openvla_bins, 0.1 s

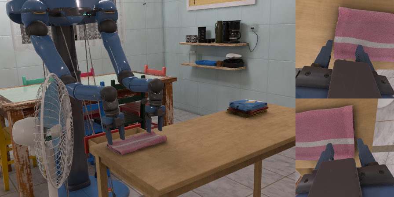R -149 193 1507, 12 95 28, -79 26 -56, 58. L 34 156 1630, -3 98 17, -85 6 -53, 58. Base. Camera 1348, -4 -97 -22

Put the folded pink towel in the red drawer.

129 128 128 128 131 128 157 128 129 128 128 126 129 157 128 128 128
